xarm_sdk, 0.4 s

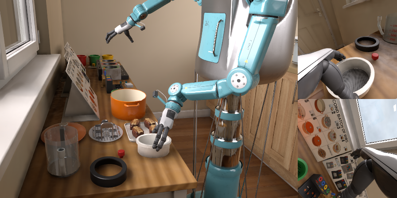R 412 -640 1078, 4 -49 -87, 100 8 0, 96, tips 15 -29 113, 21 122 114, 4 123 115. L 373 98 774, 46 -8 -88, -18 -98 -1, 96, tips 15 25 116, 21 -115 119, 4 -114 121. Base. Camera 630 1091 1269, -22 -93 -30, -97 22 2
right.set_servo_cartesian([412.2, -640.3, 1078.0, 179.8, 29.2, 94.4])
right.set_gripper_position(850)
right.move_thumb(15.0, -28.7, 113.3)
right.move_index(21.0, 122.5, 113.8)
right.move_middle(3.9, 122.6, 114.5)
left.set_servo_cartesian([373.0, 97.7, 773.9, -179.7, -27.8, -10.6])
left.set_gripper_position(850)
left.move_thumb(15.0, 24.7, 115.8)
left.move_index(21.0, -115.0, 119.1)
left.move_middle(4.0, -114.2, 121.3)
base.move(0.0, 0.0, 0.0)

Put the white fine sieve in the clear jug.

right.set_servo_cartesian([412.2, -640.2, 1077.9, 179.8, 29.2, 94.4])
right.move_thumb(15.1, -28.7, 113.2)
right.move_index(21.0, 122.6, 113.7)
right.move_middle(3.9, 122.4, 114.8)
left.set_servo_cartesian([373.0, 97.6, 769.9, -179.8, -27.7, -10.6])
left.move_thumb(15.0, 18.7, 119.9)
left.move_index(21.1, -112.2, 120.4)
left.move_middle(4.1, -105.5, 125.0)
base.move(0.0, 0.2, 0.0)
